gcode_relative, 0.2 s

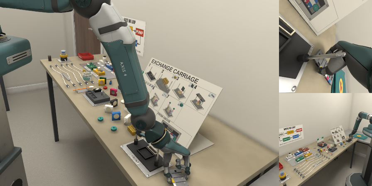R 9 -630 10, -36 -17 -92, 40 -92 1, 30, tips 14 14 124, 16 74 125, 6 45 63. Base. Camera -520 -527 541, 90 8 -42, 12 -99 7

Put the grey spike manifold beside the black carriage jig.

G91 G1 X0.0 Y0.0 Z0.0 A0.0 B0.0 C0.0 S35.5
M100 (thumb) 0.3 -4.9 0.1
M100 (index) -0.1 6.6 0.0
M100 (middle) 0.0 -0.1 1.3
